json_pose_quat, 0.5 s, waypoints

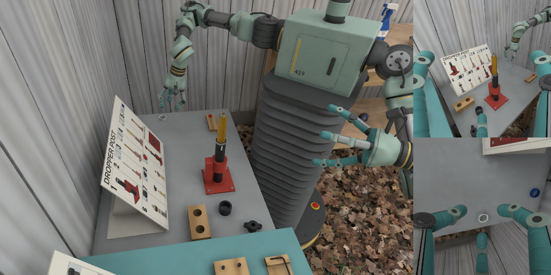R 292 -501 146, 17 -20 -97, 17 -96 23, 52, tips 0 -34 147, 30 17 147, -30 17 147. L 437 131 385, 13 -99 -7, -91 -15 39, 142, tips 0 82 147, 71 -41 147, -71 -41 147. Base. Camera 1009 160 799, -63 -41 -66, -56 83 3
{"right": {"position": [0.292, -0.501, 0.146], "rotation": [0.107, 0.987, 0.096, 0.075], "gripper": 0.052, "thumb": [0.000, -0.034, 0.147], "index": [0.030, 0.017, 0.147], "middle": [-0.030, 0.017, 0.147]}, "left": {"position": [0.437, 0.131, 0.385], "rotation": [0.544, 0.636, -0.362, 0.411], "gripper": 0.142, "thumb": [0.000, 0.082, 0.147], "index": [0.071, -0.041, 0.147], "middle": [-0.071, -0.041, 0.147]}, "base": [0.000, 0.000, 0.000]}

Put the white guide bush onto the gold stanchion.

{"right": {"position": [0.241, -0.573, 0.078], "rotation": [0.128, 0.989, 0.038, 0.063], "thumb": [0.000, -0.033, 0.147], "index": [0.029, 0.017, 0.147]}}
